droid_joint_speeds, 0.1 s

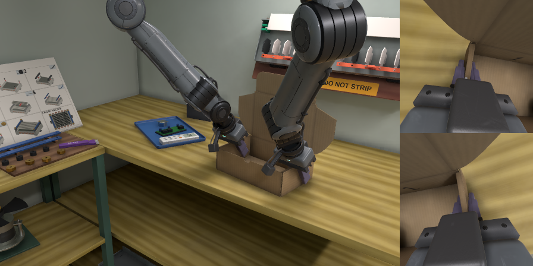R joints 4 17 -75 62 23 -29 48, 308 -72 24, 52 13 -84, 23 -97 -1, 13. L joints -24 -2 -24 68 30 -11 17, 259 153 32, 57 14 -81, 24 -97 1, 14. Torso joints 745. Base. Camera -419 -751 512, 47 81 -35, 87 -50 0

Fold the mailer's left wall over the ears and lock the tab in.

[0.00, 0.00, 0.00, 0.00, 0.00, 0.00, 0.00, 0.91, 0.01, 0.00, 0.01, -0.02, -0.01, -0.01, 0.01, 0.91, 0.000, 0.000, 0.000, 0.00]
